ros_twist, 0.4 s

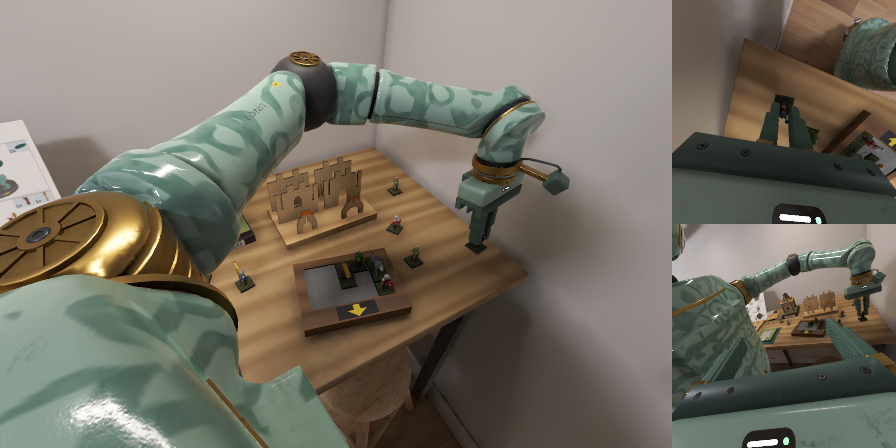R 353 -136 1144, -18 98 -7, 98 17 -12, 110. L 575 234 939, 1 -15 -99, -100 0 -1, 14. Base. Head 55 43. Camera 133 67 1333, 42 59 -68, 81 -58 0

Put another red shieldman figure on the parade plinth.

right_twist: {linear: {x: 0.000, y: 0.000, z: 0.000}, angular: {x: 0.00, y: 0.00, z: 0.00}}
right_gripper: {position: 0.110}
left_twist: {linear: {x: -0.216, y: 0.058, z: 0.068}, angular: {x: -0.02, y: -0.01, z: 1.18}}
left_gripper: {position: 0.012}
cmd_vel: {linear: {x: 0.000, y: 0.000}, angular: {z: 0.000}}
head: {pan: 0.00, tilt: 0.00}
